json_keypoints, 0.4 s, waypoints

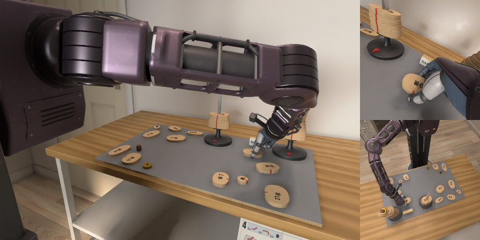R 528 -384 23, -1 38 -93, 100 3 -1, 32, tips 12 7 105, 13 68 105, 5 36 63, -9 34 56, -18 33 50. Base. Camera -207 -421 360, 87 37 -31, 39 -92 -1
{"arm": {"points": [529.7, -429.7, 133.8, 501.8, -385.1, 22.8, 554.2, -383.7, 22.5], "thumb": [12.4, 7.2, 104.9], "index": [12.8, 68.3, 105.4], "middle": [5.2, 36.3, 62.6], "ring": [-8.7, 33.5, 55.9], "little": [-18.3, 32.8, 50.5]}, "base": [0.0, 0.0, 0.000]}

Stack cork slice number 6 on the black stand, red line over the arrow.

{"arm": {"points": [529.2, -429.5, 131.9, 510.0, -384.9, 20.7, 545.5, -384.0, 20.6], "thumb": [12.4, 11.9, 103.9], "index": [12.7, 60.3, 104.5], "middle": [5.2, 36.3, 61.6], "ring": [-8.7, 33.5, 54.9], "little": [-17.3, 32.9, 49.5]}, "base": [0.1, 0.1, 0.000]}
